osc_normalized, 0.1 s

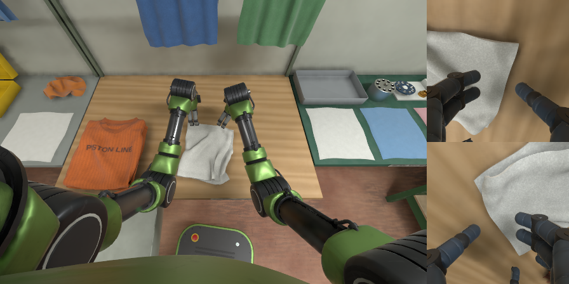R 624 28 887, -4 27 -96, -92 38 14, 43, tips 0 -31 146, 12 29 147, -12 30 146. L 622 168 879, -8 -10 -99, 99 13 -9, 43, tips 0 30 145, 12 -30 147, -12 -29 147. Base. Head 8 60. Camera 100 10 1596, 49 7 -87, 14 -99 0

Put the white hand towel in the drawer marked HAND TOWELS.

[-0.003, 0.013, -0.027, -0.038, 0.011, 0.050, 0.32, 0.000, 0.000, 0.000, 0.000, 0.000, 0.000, 0.000, 0.000, 0.000, 0.003, 0.004, -0.031, -0.003, 0.017, -0.007, 0.32, 0.000, 0.000, 0.000, 0.000, 0.000, 0.000, 0.000, 0.000, 0.000, 0.000, 0.000, 0.000, 0.000, 0.000]
